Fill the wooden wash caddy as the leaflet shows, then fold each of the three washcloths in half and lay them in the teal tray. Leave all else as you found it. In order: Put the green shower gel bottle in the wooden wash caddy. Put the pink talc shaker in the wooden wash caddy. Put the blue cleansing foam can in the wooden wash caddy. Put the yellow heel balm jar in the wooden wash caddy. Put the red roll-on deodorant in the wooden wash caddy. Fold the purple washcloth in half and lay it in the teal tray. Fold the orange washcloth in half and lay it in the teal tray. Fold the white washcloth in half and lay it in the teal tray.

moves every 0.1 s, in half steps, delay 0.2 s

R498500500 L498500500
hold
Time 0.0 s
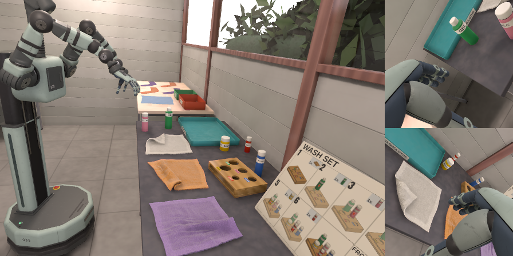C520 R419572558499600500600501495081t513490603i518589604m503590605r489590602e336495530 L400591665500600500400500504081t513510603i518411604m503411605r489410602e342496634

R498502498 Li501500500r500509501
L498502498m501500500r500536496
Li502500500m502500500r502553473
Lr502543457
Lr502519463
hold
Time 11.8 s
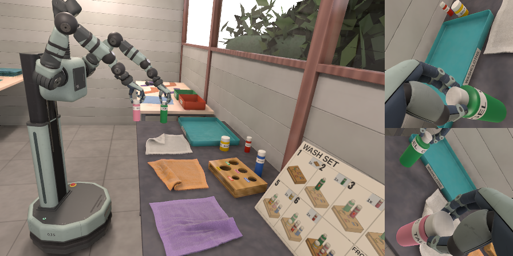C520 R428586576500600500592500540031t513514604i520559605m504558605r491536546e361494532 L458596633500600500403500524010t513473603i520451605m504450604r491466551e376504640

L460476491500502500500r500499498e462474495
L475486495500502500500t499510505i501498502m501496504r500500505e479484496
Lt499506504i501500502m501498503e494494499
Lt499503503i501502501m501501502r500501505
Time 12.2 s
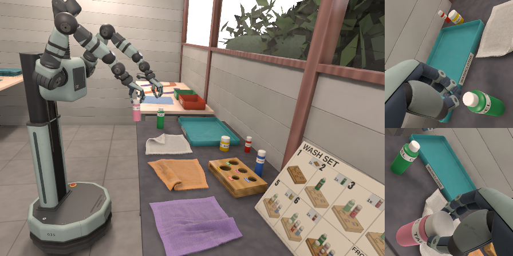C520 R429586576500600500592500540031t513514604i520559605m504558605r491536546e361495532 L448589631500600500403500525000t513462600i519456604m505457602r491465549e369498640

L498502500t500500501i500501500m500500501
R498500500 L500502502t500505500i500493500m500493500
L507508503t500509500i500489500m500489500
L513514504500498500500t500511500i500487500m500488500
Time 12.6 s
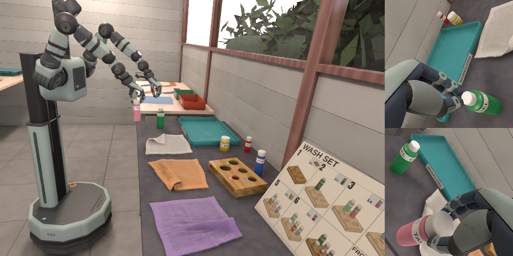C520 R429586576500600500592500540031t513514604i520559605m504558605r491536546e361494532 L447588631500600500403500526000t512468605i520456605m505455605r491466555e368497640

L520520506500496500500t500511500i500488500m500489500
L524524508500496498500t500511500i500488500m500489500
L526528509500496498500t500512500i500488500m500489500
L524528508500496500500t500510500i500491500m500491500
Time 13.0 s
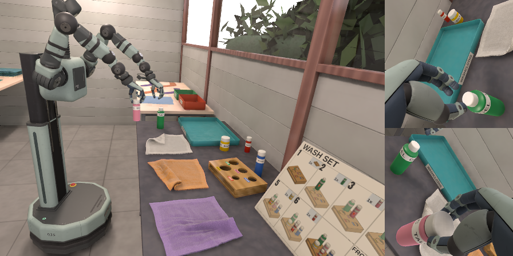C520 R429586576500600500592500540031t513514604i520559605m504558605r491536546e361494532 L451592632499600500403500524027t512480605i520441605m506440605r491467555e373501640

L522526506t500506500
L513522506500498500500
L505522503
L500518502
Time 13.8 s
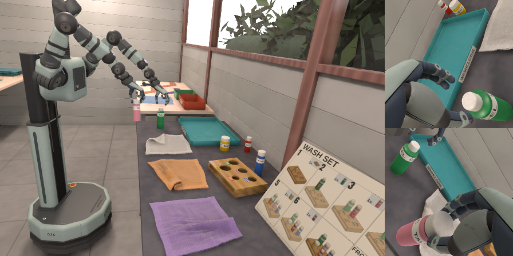C520 R429586576500600500592500540031t513514604i520559605m504558605r491536546e361494532 L457601634499600500402500522049t512491605i520430605m506430605r491467555e379507641

hold
hold
L496502501
hold
L496502501
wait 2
L498510498t500498500i500501500m500501500
L500522498t500494500i500504500m500504500
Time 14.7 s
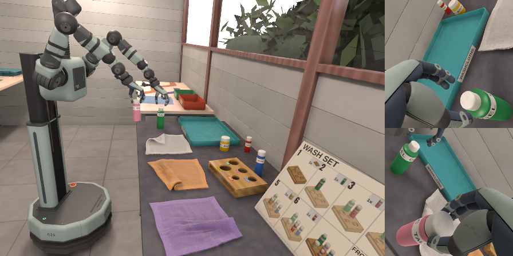C520 R429586576500600500592500540031t513514604i520559605m504558605r491536546e361494532 L456601634499600500402499522049t512491605i520430605m506430605r491467555e379507641

L500532500i500505500m500505500
L498536500t500495500i500505500m500505500
L498532500t500496500i500505500m500505500
L498522500t500496500i500505500m500505500
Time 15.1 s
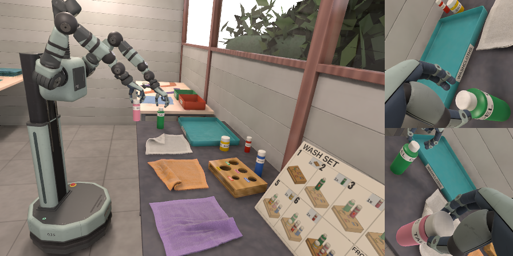C520 R429586576500600500592500540031t513514604i520559605m504558605r491536546e361494532 L457605633499600500402499522041t512487605i520433605m506433605r491467555e381509641

Lt500496500i500506500m500505500
Lt500496500i500506500m500505500
Rt500522495m501490497 Lt500495500i500506500m500505500
Lt500495500i500506500m500505500
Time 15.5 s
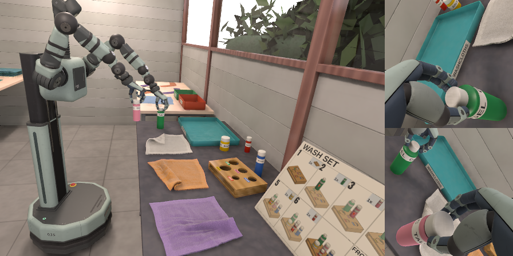C520 R429586576500600500592500540031t513514604i520559605m504558605r491536546e361494532 L457610633499600500402499522030t512482605i520440605m506439605r491467555e384512641

L498502500t500500499i500502500m500505500
Li499501500m500505500
Lt501492499i499504499m500502499
Rt503523494m499489496 Lt501483497i499508498m499504498r500499498
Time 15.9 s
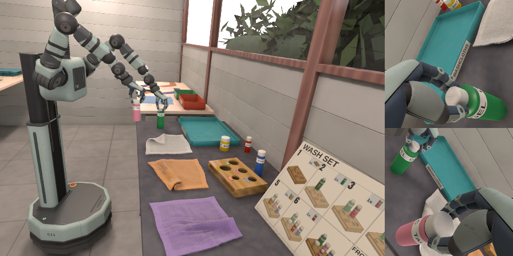C520 R429586576500600500592500540032t511514604i520559605m506558606r491536546e361494532 L457610633500600500402500522024t512482605i520445606m506445606r491467555e384512641

L496492501t502476493i499511496m499507496r500500497
L494474499t502476492i498512496m499509496
L487450496500502498500i498513496m500510496r500500498
L470432491500504498500r500500498
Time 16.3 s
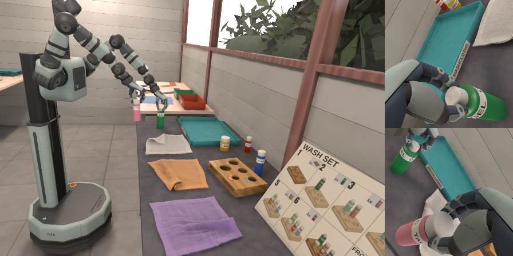C520 R429586576500600500592500540031t512514604i520559605m505558605r491536546e361494532 L456609633499600500402499522021t512479605i520445606m505446605r491466553e383511641

L459428489500504500500r500500498
L459434489500504500500t502478493r500500498
L468448492500504500500
L477466494500504500500r500499498
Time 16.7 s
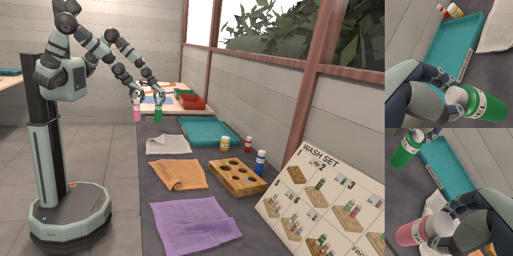C520 R429586576500600500592500540031t512514604i520559605m505558605r491536546e361494532 L451597632500600500403500524021t512478604i521445606m505445605r491466551e375502640

L485482499
L494492499
Rt504523494 Lt503478493r500499499
hold
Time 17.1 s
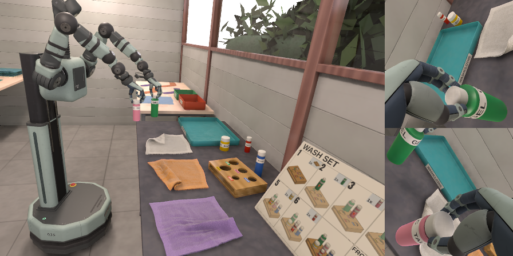C520 R429586576500600500592500540031t512514604i520559605m505558605r491536546e361494532 L446588631500600500403500526021t512478604i521445606m505445605r491465548e367497640

hold
B501499500
B505497498
Rt501523494 B511494497
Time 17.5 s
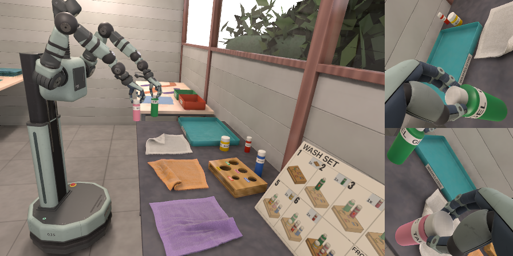C520 R429586576500600500592500540031t514514604i520559605m505557605r491536546e361494532 L446588630500600500403500526021t512478604i521445606m505445605r491464548e367497640

B517490495
B523486493
L500500498 B528483492
B532480491
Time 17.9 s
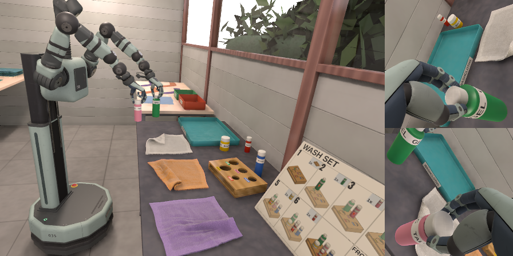C520 R432586573500600500592500539031t514514604i520559605m505557605r491536546e365494529 L450588627500600500404500527021t512478604i521445606m505445605r491464548e372497637

B536478489
B541475488
B545473487
B548471486
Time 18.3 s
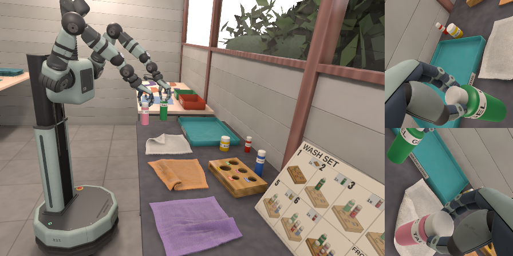C520 R445586561500600500593500537031t514514604i520559605m505557605r491536546e376494519 L465588614500600500404500530021t512478604i521445606m505445605r491464548e386497626

B551468484
B553467484
B555466483
B556465483
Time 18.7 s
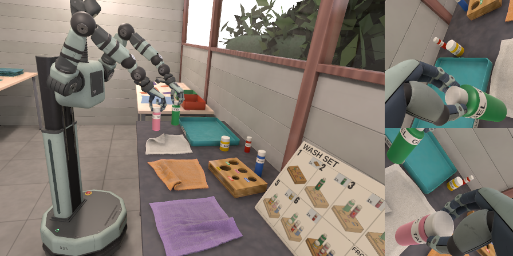C520 R464586542500600500594500533031t514514604i520559605m505557605r491536546e393494503 L486588594500600500406500534021t512478604i521445606m505445605r491464548e408497610

Rt500523495 B556465483
B556466484
B556465483
B555466484
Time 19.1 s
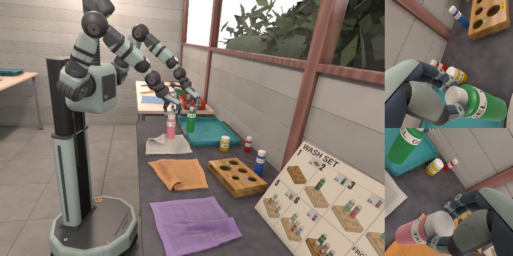C520 R487586515500600500596500527032t513514604i520559605m505558605r491536546e417494478 L512588566500600500408500539021t512478604i521445606m505445605r491464548e438497584

B554467484
Lt504478493i497514495r500499499 B552469485
B548470485
B544472486
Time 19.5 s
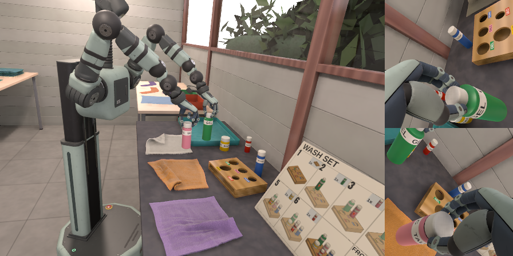C520 R506586491500600500597500522032t512514605i520558605m505558605r491536546e434494458 L534588541500600500410500543021t512478604i521445606m505445605r491464548e460497562

B540475488
Rt503523494 B537478489
B533481491
B528483492
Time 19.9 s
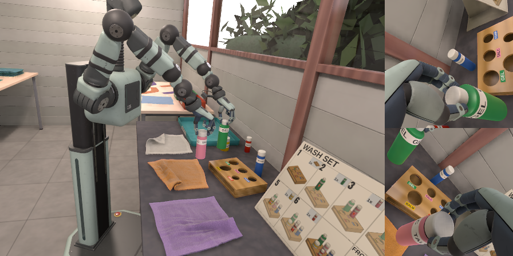C520 R520586471500600500598500519032t512514605i520559605m505558605r491536546e446494441 L549588520500600500412500547021t513479605i520445606m505446605r491463547e476497545

B522486493
B516490495
B511494497
B505497499
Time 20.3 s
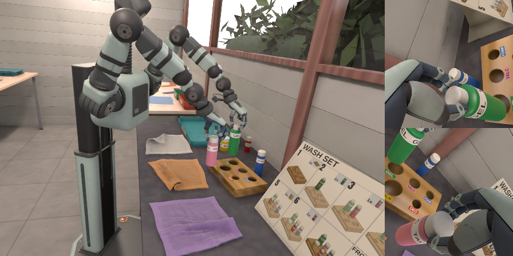C520 R529587458500600500599500516031t513514604i520559605m505557605r491536546e452494432 L559588507500600500413500549021t513479605i520445606m505446605r491463547e485497535

hold
Lt501478493
hold
hold
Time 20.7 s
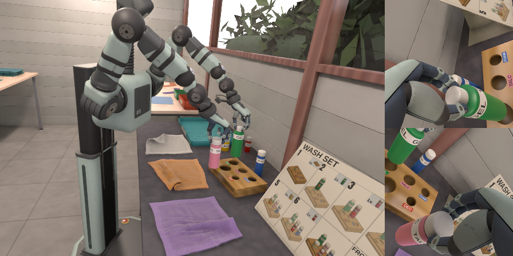C520 R530586457500600500599500516031t513514604i520559605m505557605r491536546e453494431 L561588505500600500413500549021t513479605i520445606m505446605r491463547e486497534

hold
hold
hold
L497516505
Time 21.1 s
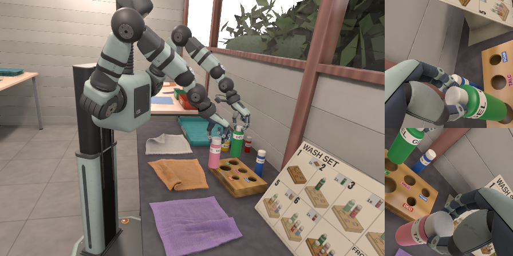C520 R530586457500600500599500516031t513514604i520559605m505557605r491536546e453494431 L560588505500600500413500549021t512479605i520445606m505446605r491463547e486497534

L497532507
L499536504
L498528502
L496514501
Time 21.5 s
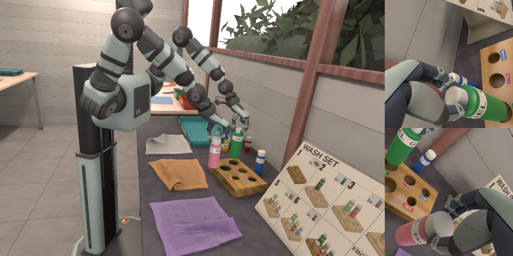C520 R530586457500600500599500516031t513514604i520559605m505557605r491536546e453494431 L560592506500600500413500549021t512479605i520445606m505446605r491463547e488498534

hold
hold
L498502502
L498506502
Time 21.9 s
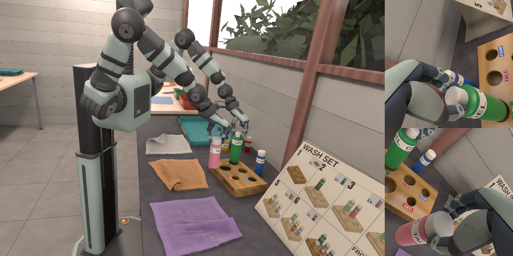C520 R530586457500600500599500516031t513514604i520559605m505557605r491536546e453494431 L560595506500600500413500549021t512479605i520446606m505446605r491463547e490499533

L498508500
L498510500
L498510500
L498508500
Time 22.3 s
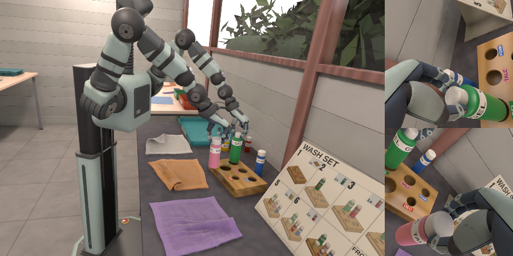C520 R530586457500600500599500516031t513514604i520559605m505557605r491536546e453494431 L560597506500600500413500549021t512479605i520445606m505446605r491463547e490500533

L498510500
L498510500
L498510500
L498510502
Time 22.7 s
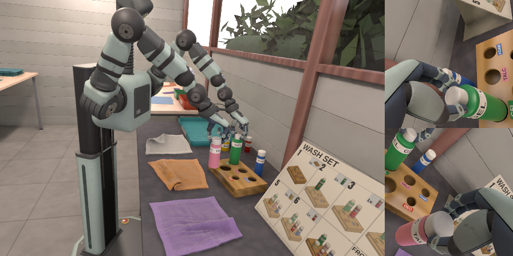C520 R530586457500600500599500516031t513514604i520559605m505557605r491536546e453494431 L560599506500600500413500549021t512479605i520446606m505446605r491463547e492501532

L498510502
L498510500
L498510500
L498510500
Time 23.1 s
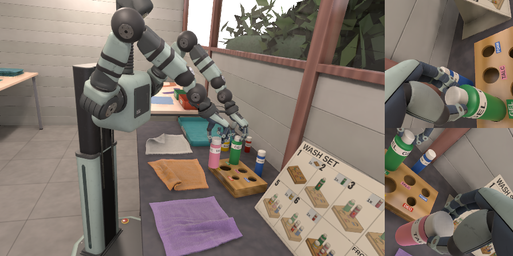C520 R530586457500600500599500516031t513514604i520559605m505557605r491536546e453494431 L560601506500600500413500549021t512479605i520446606m505446605r491463547e493503532

L498510500
L498510500
L496510501
L496510501
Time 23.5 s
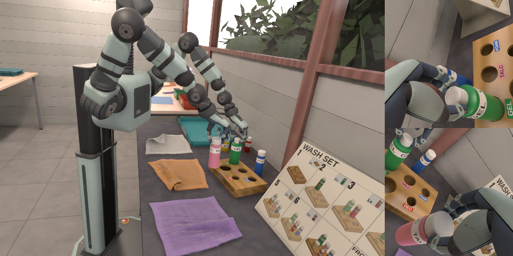C520 R530586457500600500599500516031t513514604i520559605m505557605r491536546e453494431 L560604506500600500413500549021t512479605i520446606m505446605r491463547e494504532

L498510500
L498508500
L498510500
L498500500
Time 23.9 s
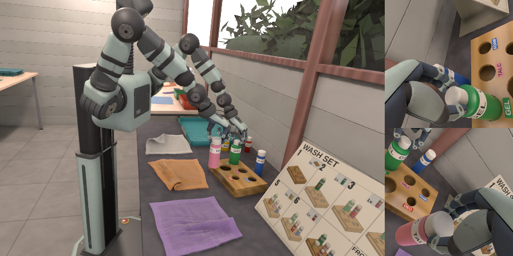C520 R530586457500600500599500516031t513514604i520559605m505557605r491536546e453494431 L560606506500600500413500549021t512479605i520446606m505446605r491463547e496505531

hold
L498500500
hold
hold
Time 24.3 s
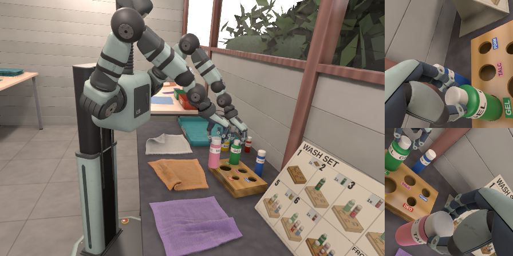C520 R530586457500600500599500516031t513514604i520559605m505557605r491536546e453494431 L561606506500600500413500549021t512479605i520446605m505446605r491463547e495505531

hold
Lt502483495i498510497m500508497
Lt501494499i499503499m500503499
L498498500t500501500i500499500m500499500
R501502504 L498496500
R515506515 L498496500i500499500m500499500
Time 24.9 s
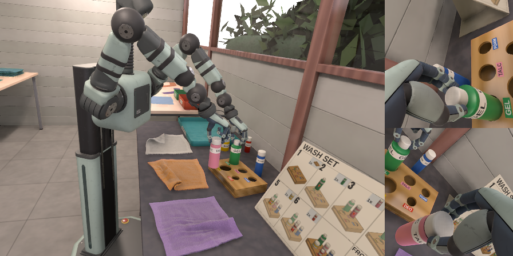C520 R530586457500600500599500516031t513514604i520559605m505557605r491536546e453494431 L560606506500600500413500549022t512480605i520445606m505446605r491463547e495505531

R534510530500498500500 L498492502t500500499m500499500
R556516546500496500500 L498474502t500502500i500497500m500497500
R570520558500496500500 L498454509t500506500i500493500m500493500r500501502
R577522565500496500500 L492444534t501506500i500492500m500492500r500502505
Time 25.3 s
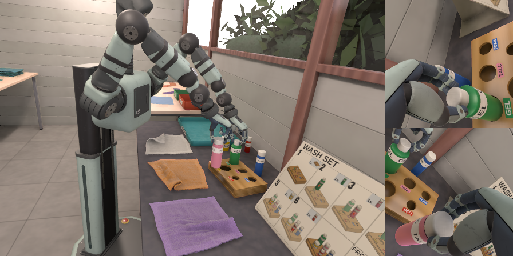C520 R535588461500600500599500517031t513514604i520559605m505557605r491536546e461497436 L560604506500600500413500549026t512481604i520443606m505443606r491463547e494503532

R578522567500496498500 L490442563500498500500t501503500m500495500r500502505
R578522567502496498500 L487458580i500498500r500501505
R575522563502494500500 L487476582500498500500r500501504
R570526558 L490488565
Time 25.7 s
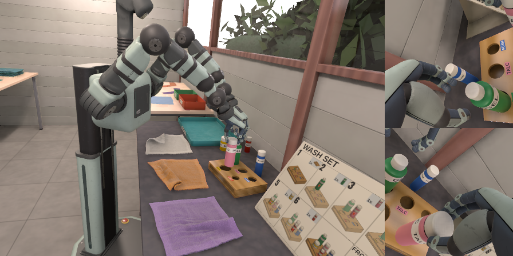C520 R550592473500600500598500520031t513514604i520559605m505557605r491536546e472503445 L559593513500600500413500549038t512487605i520436606m505436606r491465551e489497537

R558530548500496498500 L492494542
R536532530 L494498520r500500501
R514530512 L497500505
R502518502
